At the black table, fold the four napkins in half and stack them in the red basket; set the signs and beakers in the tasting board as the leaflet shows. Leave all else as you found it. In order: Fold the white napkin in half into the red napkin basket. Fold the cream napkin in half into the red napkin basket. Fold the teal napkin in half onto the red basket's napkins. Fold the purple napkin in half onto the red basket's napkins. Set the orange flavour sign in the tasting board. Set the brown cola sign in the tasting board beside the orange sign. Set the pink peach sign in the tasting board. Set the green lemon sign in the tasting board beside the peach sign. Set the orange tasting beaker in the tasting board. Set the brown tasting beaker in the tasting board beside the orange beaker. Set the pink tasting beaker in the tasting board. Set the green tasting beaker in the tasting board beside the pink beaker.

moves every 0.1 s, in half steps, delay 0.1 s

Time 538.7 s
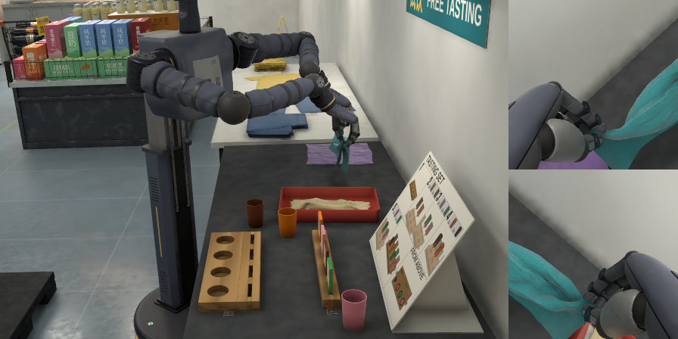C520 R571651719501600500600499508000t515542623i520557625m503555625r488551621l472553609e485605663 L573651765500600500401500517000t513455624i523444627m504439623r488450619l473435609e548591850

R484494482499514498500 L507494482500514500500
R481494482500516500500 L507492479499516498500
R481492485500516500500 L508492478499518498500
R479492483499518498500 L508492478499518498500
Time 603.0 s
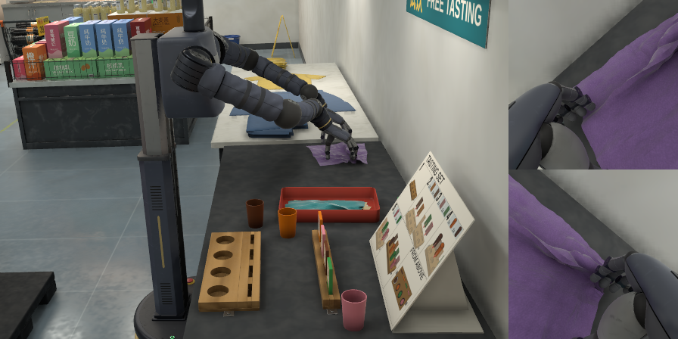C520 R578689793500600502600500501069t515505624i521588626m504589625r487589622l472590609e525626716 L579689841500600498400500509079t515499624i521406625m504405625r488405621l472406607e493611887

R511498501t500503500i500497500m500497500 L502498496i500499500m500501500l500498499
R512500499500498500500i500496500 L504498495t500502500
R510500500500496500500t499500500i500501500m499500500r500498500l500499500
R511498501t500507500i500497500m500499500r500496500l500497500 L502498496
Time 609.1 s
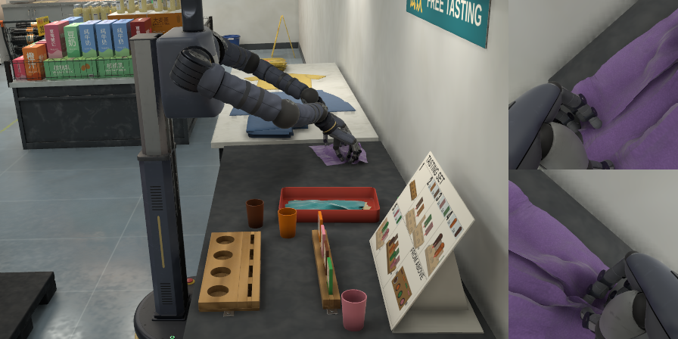C520 R582692794502600502600498505011t516537622i521552624m504574624r488561622l472563609e524626719 L579692840501600498400501508046t514487625i521437624m504415625r488425622l472410609e494614886

Ri499493498m500495500 Lt502485497i500506499m500507499r500506500
Rt501508497r500499500l501499500 Lt501487498i500505500m500508500r500506500
Rt501509497i500492498m500495500r500499500l501499500 Li500505500m500507500r500505500
Rt501510497r500498500l500498500 Lt500495500i500504500m500508500r500504500
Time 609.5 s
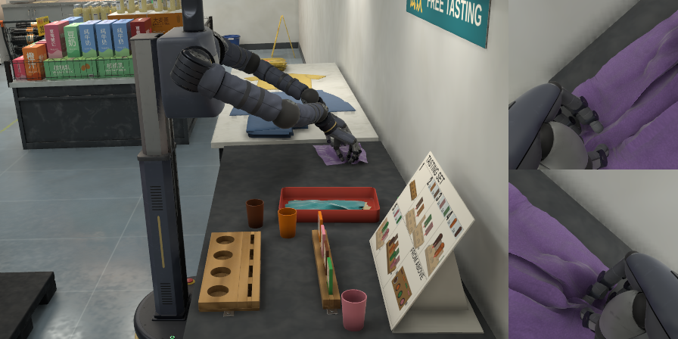C520 R583692794502600502600498505010t515537622i520552624m504573624r488559622l472561609e524626719 L580693840502600498400502508025t516471622i521443623m504419624r488431622l472410609e494614886

Lt500496499i499505499m500508499r500505500
Rt501512496i499492497m500496499r500498500l500498500 Lt499505503i500498503m500499501r500505500l500504500
Rm500497499 Lt499505503i500498503r500505500
Ri499491497 Lt499503502i501500502r500505500l500504500
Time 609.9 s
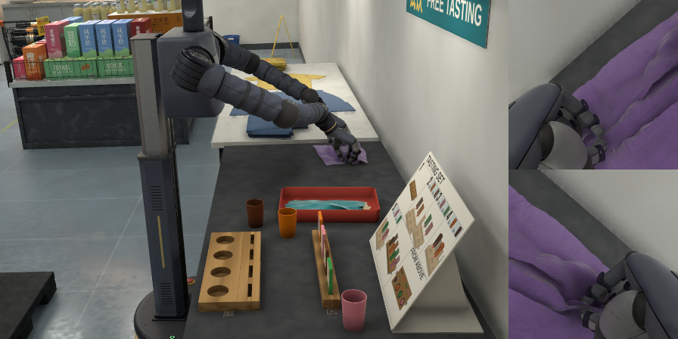C520 R583692794502600502600498505008t515537623i521551625m504568624r488557622l472559609e524626719 L581693839502600498400503509015t516466622i520448624m504424624r488438622l472411609e494614886

Rt502512496r500499500l500499500 Lt499501501i500503500r500505500l500505500
Ri499490496m500499500 Lt500499501i500504500m500498500r500505500l500505500
Ri499490496m500499500r500499500l500499500 Li500505499r500505500l500505500
Rt502513496m500499500r500499500l500499500 Lt500497500i500500499r500505500l500505500
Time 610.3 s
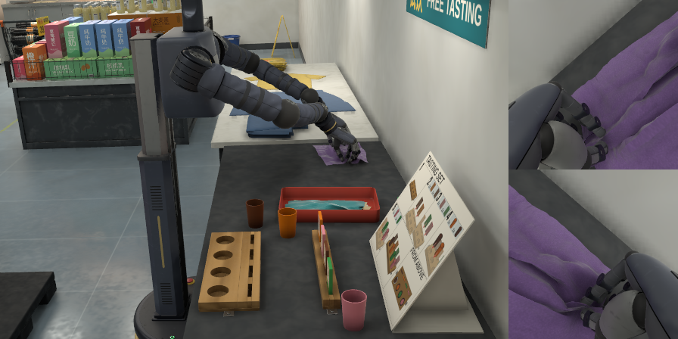C520 R582692794502600502600498505007t515537623i521551625m504566623r488555622l472557609e524626719 L580692839502600498400502508017t515467624i521449626m504421625r488444622l472418609e494614886

Rm500499500l500499500 Lt500496500i500499500r500505500l500505500
Ri499489496r500499500 Lt500496500r500505500l500505500
Rl500499500 Lt500496500r500504500l500505500
Rt502513495m500499500r500499500 Lt500495500l500505500
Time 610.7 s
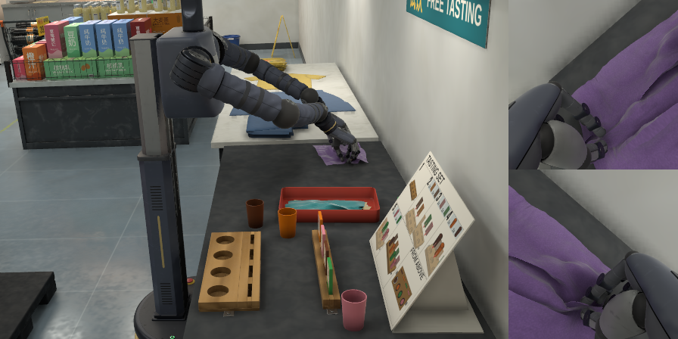C520 R582692794502600502600498505006t515538623i521551626m504565623r488554622l472556609e524626719 L580692839502600498400502508016t515465625i521448626m504420625r488450622l472424609e494614886

Rt502514495r500499500l500499500 Lt500494500l500505500
Ri499488495m500499500 Lt500493499l500505500
Lt500491499l500505500
Rm500499500r500499500 Lt500491498i500504499m500501500r500488500l500507500
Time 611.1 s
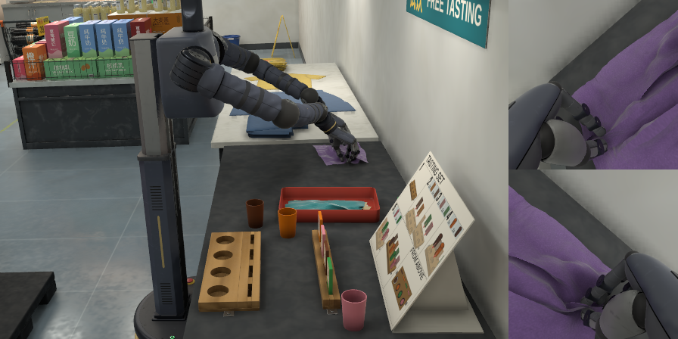C520 R582692794502600502600498505005t514538623i521551626m504564623r488553622l472555609e524626719 L580692839502600498400502508015t515464626i521447626m504420625r488453622l472431609e494614886

Lt501485495i499507498m500503500
Rl500499500 Lt502479492i499511496m500505500l500504500
Lt502477491i499512495m500505499
Ll500502500
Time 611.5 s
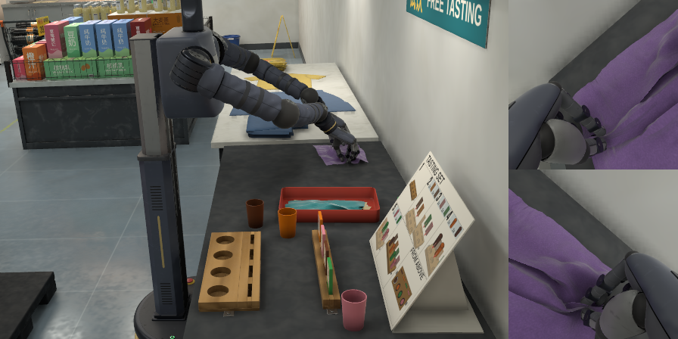C520 R582692794502600502600498505005t514538623i521551626m504563623r488552622l472555609e524626719 L580692839501600498400502508011t515461625i521448626m504423625r488442622l472438609e494614886

Lr500501500
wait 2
R500510497t502514495
R500508497 L501510502
R500506497 L501508502
hold
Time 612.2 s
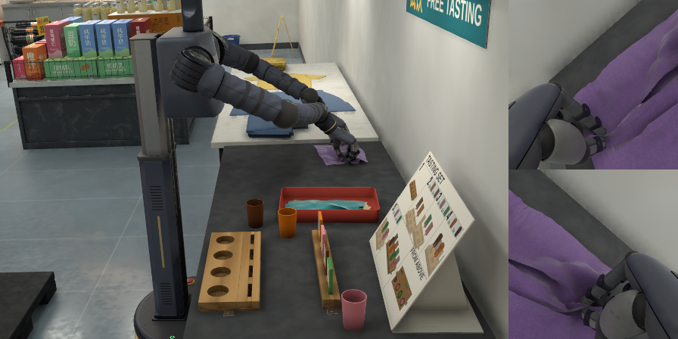C520 R582692794502600502600498505005t514538623i521551626m504563623r488552622l472554609e524626719 L580692839502600498400502508009t515460625i522448626m504426624r488442622l472440609e494614886

R502504499 L501506502
R500502497 L501504502
R500500497 L501502502
hold
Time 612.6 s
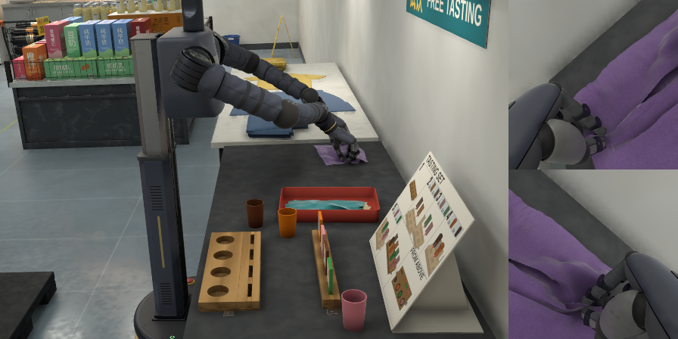C520 R582692794501600502600499505005t514538623i521551626m504563623r488552622l472554609e524626719 L580692840501600498400502508008t515460625i522448626m504426624r488442622l472440609e494614886

R502500499 L500500500
hold
hold
hold
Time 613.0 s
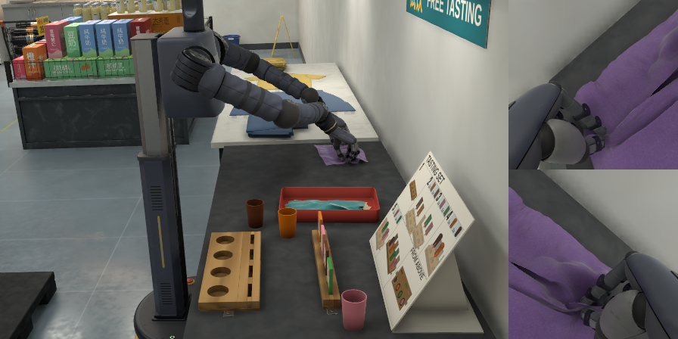C520 R582692793501600502600499505005t514538623i521551626m504563623r488552622l472554609e524626719 L580692840501600498400501508007t514458624i522447626m504426624r488442622l472440609e494614886

hold
Lm500504501
L500502500m500507498
Lm500507498
Lm500507498
Lm500507497
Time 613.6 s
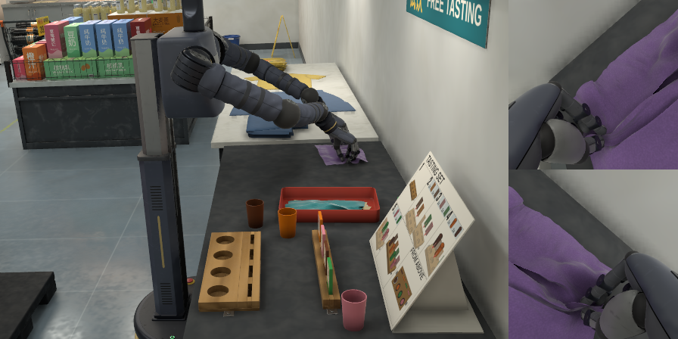C520 R582692793501600502600499505005t514538623i521551626m504563623r488552622l472554609e524626719 L580692840501600498400502508003t514458624i522447626m504433623r488442622l472440609e494614886

Lm500507497
Lm500507497
Lm501506497
Lm501506497
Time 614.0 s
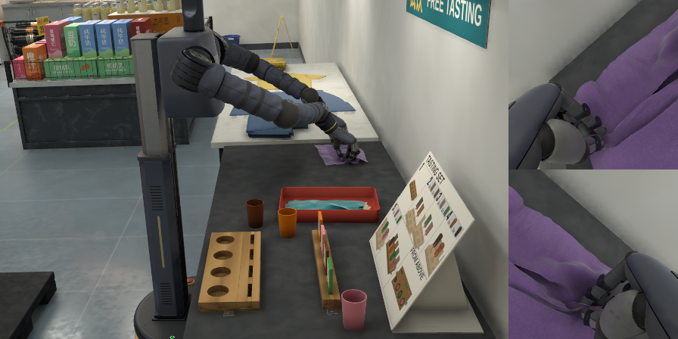C520 R582692793501600502600499505005t514538623i521551626m504563623r488552622l472554609e524626719 L580692840501600498400502508000t514458624i522447626m504441620r488442622l472440609e494614886

Lm501506496
Lm500506496
Lm500506496
Lm500506496
Rm500496500
Rm500493497 Lm500506496
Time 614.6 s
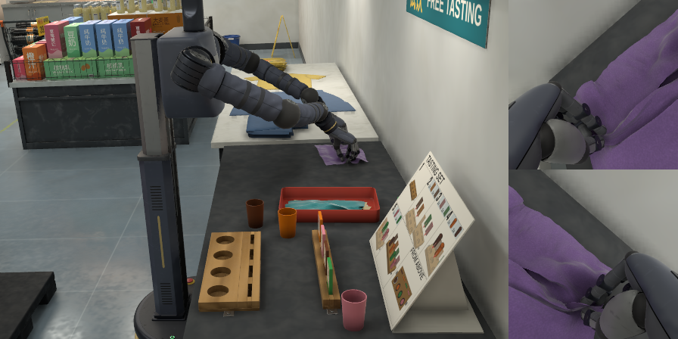C520 R582692793501600502600499505005t514538623i521551626m504563623r488552622l472554609e524626719 L580692840501600498400502508000t514458624i522446626m504444618r488442622l472440609e494614886

Rm500493497
Rm500493496
Rm500493496 Lm501506496
Rm501494496
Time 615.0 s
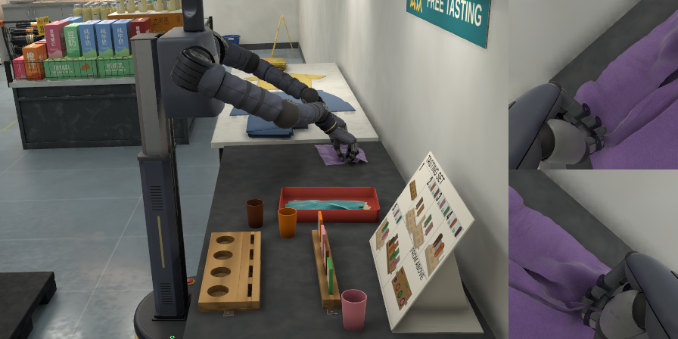C520 R582692793501600502600499505001t514538623i521551626m504555620r488552622l472554609e524626719 L580692840501600498400502508000t514458624i522446626m504444617r488442622l472440609e494614886

Rm501494497
hold
Rm500494497
hold
Rm500494497
hold
Rm500494497
R500500500500498500500
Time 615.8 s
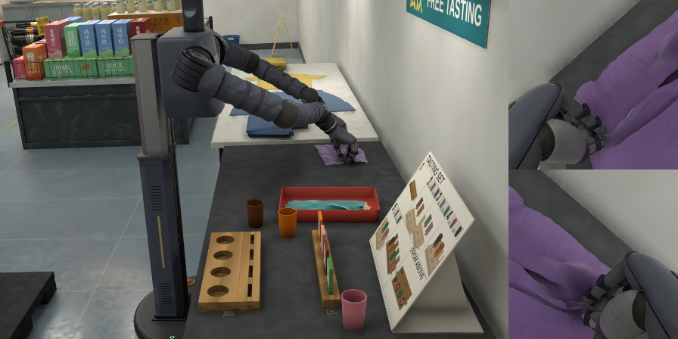C520 R582692793501600502600499505000t514537623i521551626m504551619r488552622l472554609e524626719 L580692840501600498400502508000t514458624i522446626m505445617r488442622l472440609e494614886

R500498500500492500500m501494496 L500500500500494500500
R500494500499486498500m501494496 L500498500500486500500
R500490500t502515495 L502492499m500506496
R500486500500496500500 L502486499
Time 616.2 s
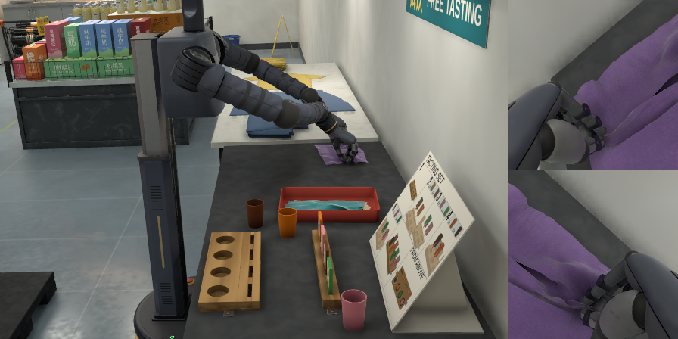C520 R582692793501600502599499510000t515537623i521551626m505549618r488552622l472554609e524626717 L580692840501600498400501503000t514458624i522446626m505445616r488442622l472440609e494614886

R500480500500498500500m500494497 L500480500m500506496
R500476500500498500500 L500476500
R500474500 L501472502500502500500
R500472497500498500500 L500470500m500506496
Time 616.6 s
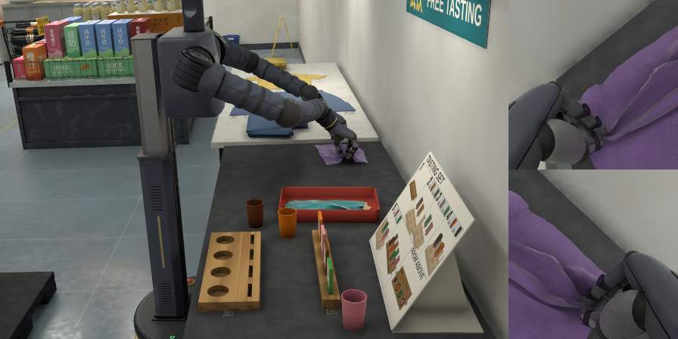C520 R582688794502600502599498513000t515537624i521551626m504548617r488552622l472554609e525625716 L580688840502600498400502502000t513457624i522447626m505446616r488442622l472440609e493613886

R499470498 L500470500
R500470500 L500470500500502500500
R500470500500498500500 L500470500
R499472498e509482493 L500470500498502501500
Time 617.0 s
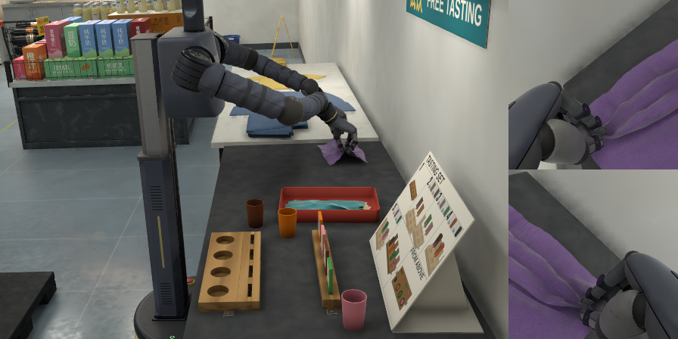C520 R582681794502600502599498514000t515537624i521551626m504547617r488552622l472554609e527622714 L580682840502600498400502504000t513457624i522447626m505446615r488442622l472440609e493610888

R499472498 L500472500
R499472498 L499472498500502500500
R498472497 L498472497501504502500
R496470498 L499470498501504502500
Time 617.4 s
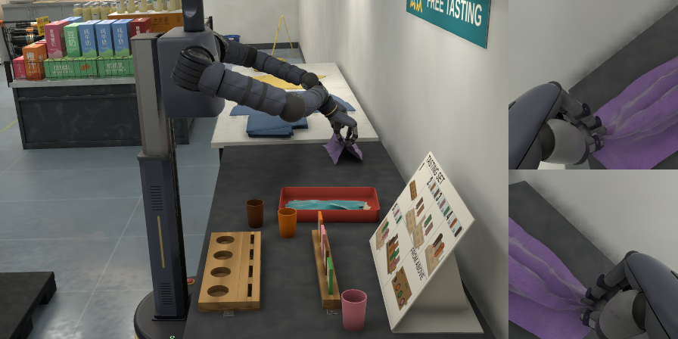C520 R582675793502600502599498514000t515537624i521551626m504547617r488552622l472554609e529619713 L580676840501600498400501505000t513457624i522447626m505446615r488442622l472440609e492608889

R496472498 L502472499500504500500
R495472496 L500474497500504500500
R496474495 L499474496500504500500
R496474495498502501500 L498472497500504500500
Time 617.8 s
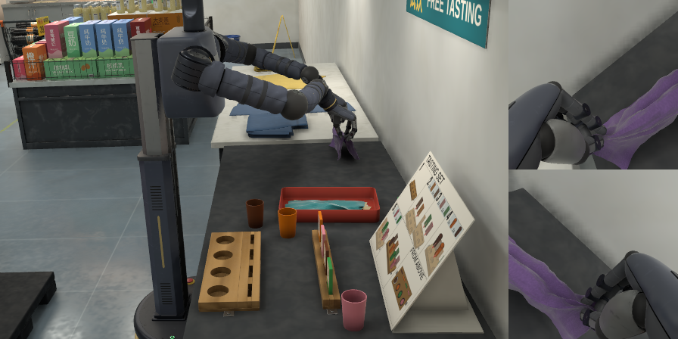C520 R581669793502600502599498514000t515537624i521551626m504547617r488552622l472554609e530617711 L580670839501600498400501508000t513457624i522447626m505446615r488442622l472440609e492606890

R495474496 L499474498500504500500
R492474496501502502500 L500474497500506500500
R494474495500502500500e507484492 L499474496501506502500
R492474493498502501500e507482492 L499474496501504502500
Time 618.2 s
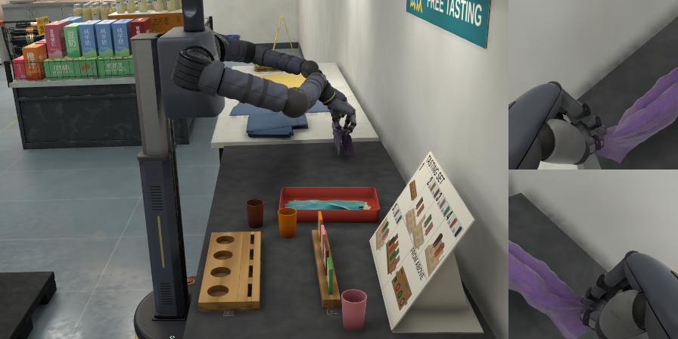C520 R580664792501600502599499513000t515537624i521551626m504547617r488552622l472554609e530615710 L580664838501600498401501511000t513457624i522447626m505446615r488442622l472440609e491604890

R492474493498504501500e506480495 L499476496500504500500
R491476495e508478494 L499474496500506500500
R492476496500504500500e508474494 L499474496500506500500
R492476493e508476494 L499476496500506500500
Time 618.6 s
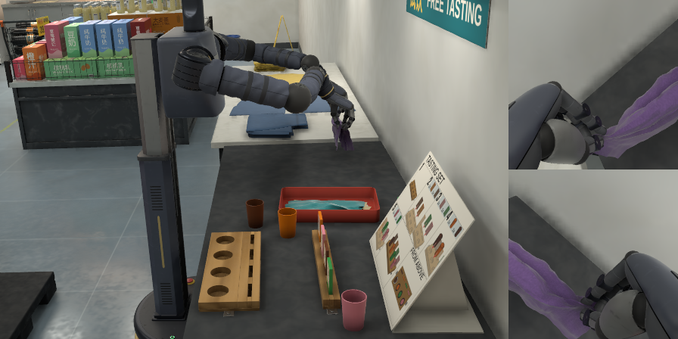C520 R578658791501600501599499511000t515537624i521551626m504547617r488552622l472554609e532611709 L580658837500600498401500515000t513457624i522447626m505446615r488442622l472440609e491602891

R492476493500504500500e505482494 L499478496500506500500
R492482493e504488495 L499480496501506502500
R494484495498502501500 L500484497
R496488495498502501500 L500488497500504500500
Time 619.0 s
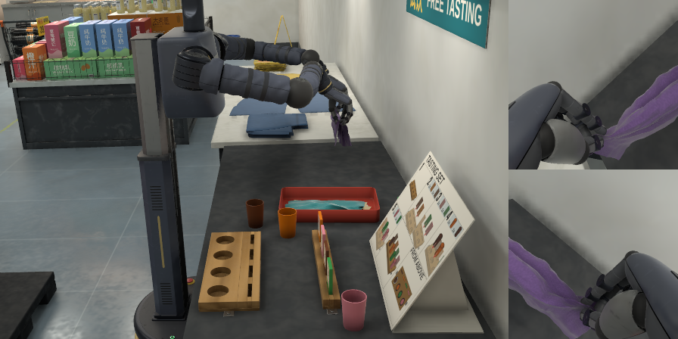C520 R577654790501600501600499508000t515537624i521551626m504547617r488552622l472554609e533607708 L579654837500600498402500519000t513457624i522447626m505446615r488442622l472440609e492600891

R496492498 L500492497m500506496
R496494498 L500494500
hold
L500498500
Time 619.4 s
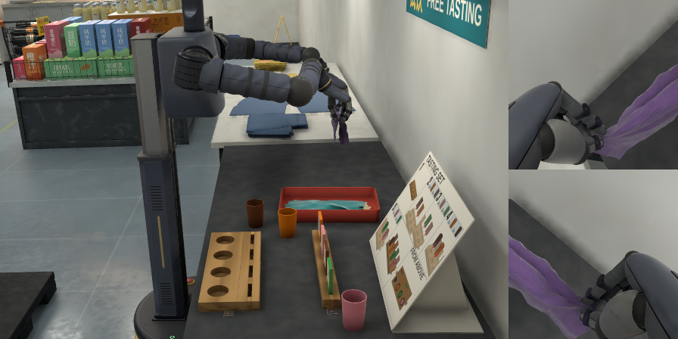C520 R576652789500600501600500507000t515537624i521551626m504547617r488552622l472554609e534606707 L580652836500600498402500521000t513457624i522447626m504446615r488442622l472440609e492600891

hold
hold
hold
hold
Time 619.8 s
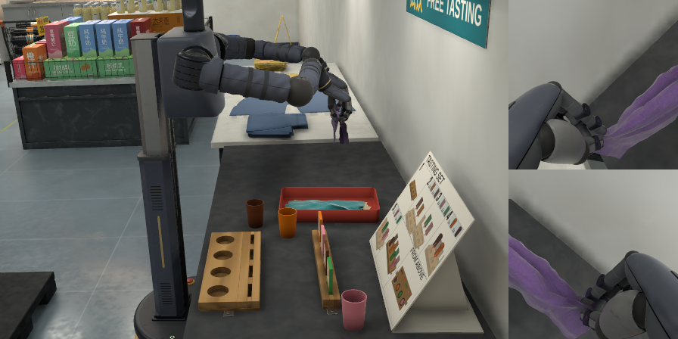C520 R576652789500600501600500507000t515537624i521551626m504547617r488552622l472554609e534606707 L580652836500600498402500521000t513457624i522447626m504447615r488442622l472440609e492600891

hold
R499500498500504500500 L500500497502504499500
R498500494500506500500 L501498494502506499500
R495498491502506499500 L502498493502506499500
R491498489502508499500 L504498489500508500500
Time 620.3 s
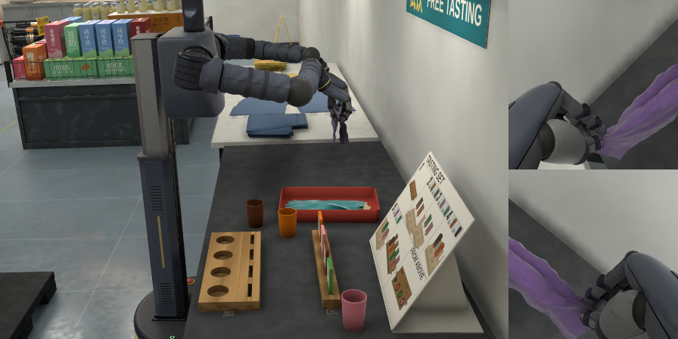C520 R576652789500600501600500505000t515537624i521551626m504547617r488552622l472554609e533606707 L580652836500600499403500523000t513457624i522447626m504447615r488442622l472440609e492600891

R488498484500510500500 L507498482500512500500
R487496483499512498500 L507496479502514499500
R486496478499516498500 L507496477502514499500
R483496478499516498500 L509496475499516498500
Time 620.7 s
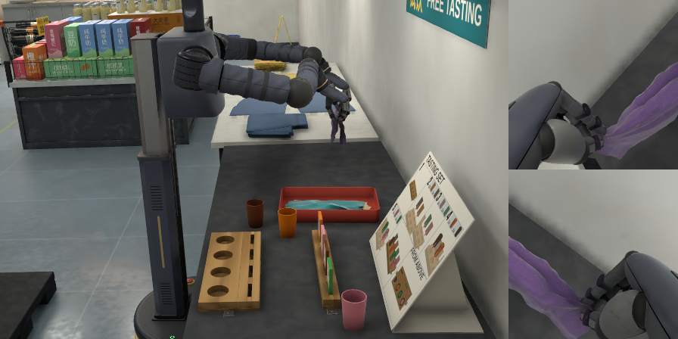C520 R573651786501600501600499498000t515537624i521551626m504547617r488552622l472554609e533606706 L581651832501600500405501531000t513457624i522447626m504447615r488442622l472440609e494601890

R483496478499516498500 L512496473499518498500
R483496478499518498500 L511496471500518497500e517500492
R483496478500518500500 L509496473500516497500e518498491
R483494481500516500500 L509494473500516500500
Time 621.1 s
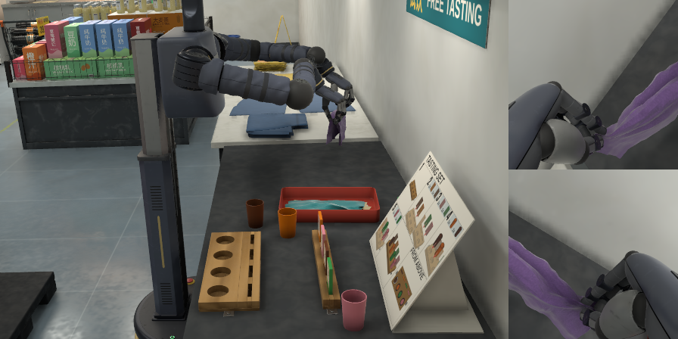C520 R570650781503600500599498485000t515537624i521551626m504547617r488552622l472554609e533607704 L583650826502600499410502543000t513457624i522447626m504447615r488442622l472440609e498602888

R483496481499516498500 L508494471500518500500
R483496481497516500500 L510496470499518498500
R483496481497516500500e502494496 L511496471499516498500
R483496481499516498500e504484499 L510496470499516498500
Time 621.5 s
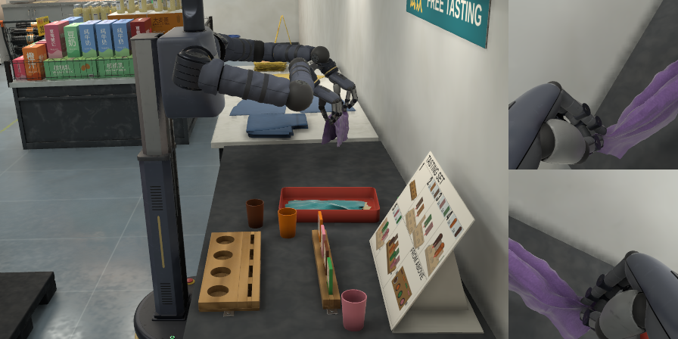C520 R566649777503600500596497473000t515537624i521551626m504547617r488552622l472554609e533608703 L585650820502600499416502554000t513457624i522447626m504447615r488442622l472440609e502603885

R485496481499518498500e505482496 L508496471500518497500
R484496482499518498500e503488500 L508496468500518497500
R484496482497516500500e503490500 L508496468499516498500
R485496484498516501500e503488500 L508496468499516498500
